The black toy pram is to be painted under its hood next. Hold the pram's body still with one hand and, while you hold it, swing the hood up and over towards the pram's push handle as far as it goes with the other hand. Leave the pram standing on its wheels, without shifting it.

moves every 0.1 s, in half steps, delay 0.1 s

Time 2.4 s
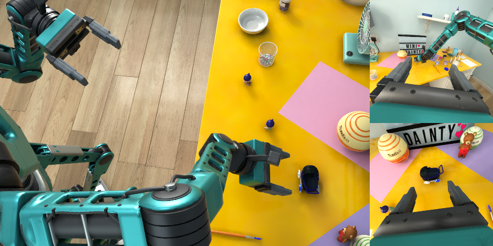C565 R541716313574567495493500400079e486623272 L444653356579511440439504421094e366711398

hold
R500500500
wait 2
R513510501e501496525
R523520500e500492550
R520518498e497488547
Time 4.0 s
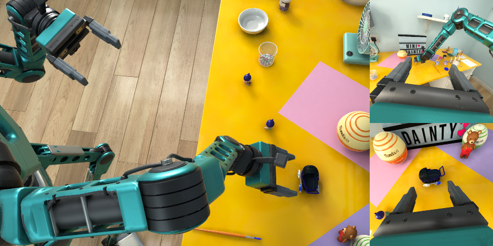C565 R545719313574567495493500400079e485621280 L444652357579511440439504421094e368711398

Re491506492 Le537512512
Re489508491 Le542512515
Re488510489 Le542512517
Re488510489 Le542510517
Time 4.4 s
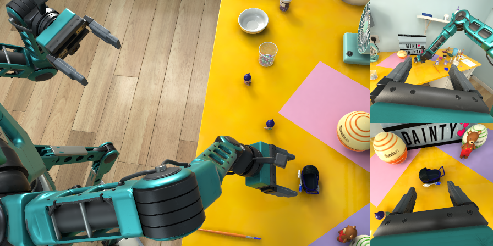C565 R545719313574567495493500400079e483623278 L444652357579511440439504421094e375714401

Re487510489 Le542508515
Re487510491 Le541508513
Re487512491 Le537506512
Re488510493 Le532504511
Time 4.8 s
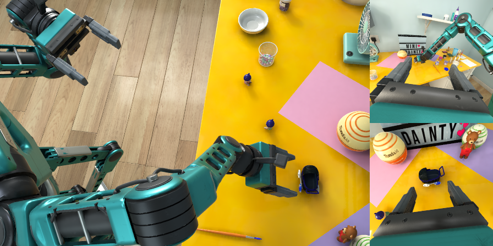C565 R545719313574567495493500400079e480626276 L444652357579511440439504421094e384716404

Re490510495 L500500500e526504509
R500502500e492508494 Le519504507
Re495508497 Le514502504
L500502500
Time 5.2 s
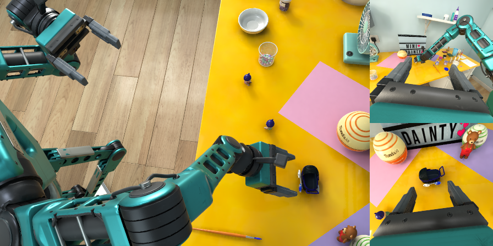C565 R545719313574567495493500400079e478628274 L444652357579511440439504421094e391717407

hold
hold
hold
R516516499e510524493
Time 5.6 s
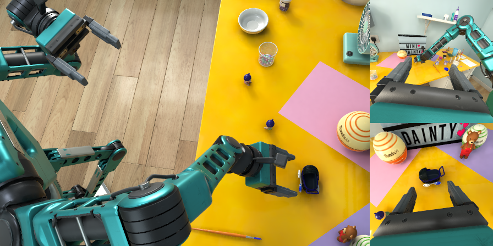C565 R545719313574567495493500400079e478628274 L444653357579511440439504421094e391717407

R531532499500498500500e521544488 L500500500
R533534499e523546485
R527524499e519542486
R520518498e513534488
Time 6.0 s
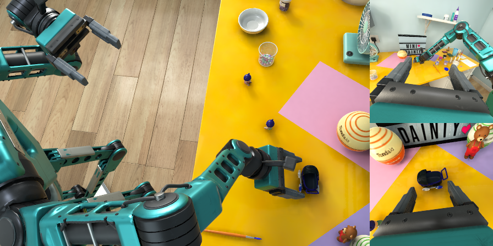C565 R551725313574567495493500400079e481635272 L444652356579511440439504421094e392717407

R516514497e508524493
R508506500
hold
R500500500
